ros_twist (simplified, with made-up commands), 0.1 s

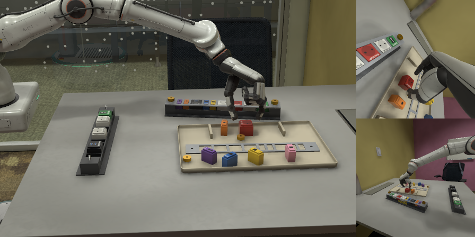R 910 -152 72, -3 -35 -94, 99 -10 0, 36, tips 22 27 176, 22 106 178, 9 62 105, -14 57 94, -30 55 84. Base. Camera 558 -1625 741, 8 91 -41, 100 -9 -2

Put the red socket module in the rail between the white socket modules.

twist: {linear: {x: -0.004, y: -0.001, z: -0.026}, angular: {x: 0.02, y: -0.02, z: 0.05}}
gripper: {position: 0.036}
thumb: {thumb_x: 0.000, thumb_y: 0.000, thumb_z: 0.000}
index: {index_x: 0.000, index_y: 0.000, index_z: 0.000}
middle: {middle_x: 0.000, middle_y: 0.000, middle_z: 0.000}
ring: {ring_x: 0.000, ring_y: 0.000, ring_z: 0.000}
little: {little_x: 0.000, little_y: 0.000, little_z: 0.000}
cmd_vel: {linear: {x: 0.000, y: 0.000}, angular: {z: 0.00}}
